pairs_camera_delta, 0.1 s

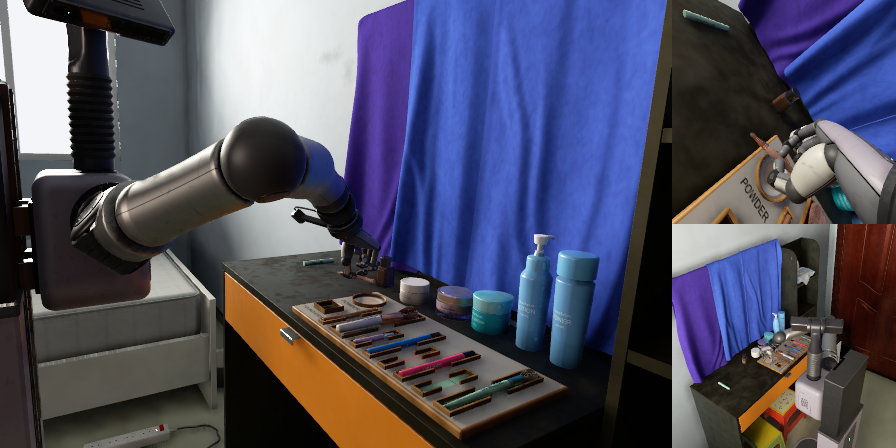R 42 108 879, -4 98 18, 73 -9 68, 0, tips 15 30 90, 16 45 91, 6 38 54, -8 35 49. Base. Camera 1061, 3 -98 -18

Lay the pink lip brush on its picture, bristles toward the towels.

position x=+19 y=+13 z=-71 rotation rx=-1.5 ry=+30.6 rz=+5.1 thumb thumb_x=+0 thumb_y=+3 thumb_z=-1 index index_x=+1 index_y=-3 index_z=-2 middle middle_x=+0 middle_y=+0 middle_z=+0 ring ring_x=+0 ring_y=+0 ring_z=+0
